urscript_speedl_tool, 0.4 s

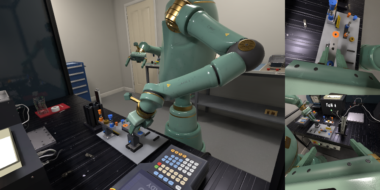R -70 154 1082, -33 53 -78, -94 -13 32, 110. L -63 343 553, -41 82 40, 71 0 71, 23. Base. Camera 450, -3 33 94, 100 8 0

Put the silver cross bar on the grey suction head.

speedl(in_tool([0.000, 0.000, 0.000, 0.00, 0.00, 0.00]), a=5) # right
rq_move(0) # right
speedl(in_tool([-0.019, -0.001, 0.029, 0.00, 0.00, 0.00]), a=5) # left
rq_move(255) # left
set_base([0.000, 0.000, 0.000])
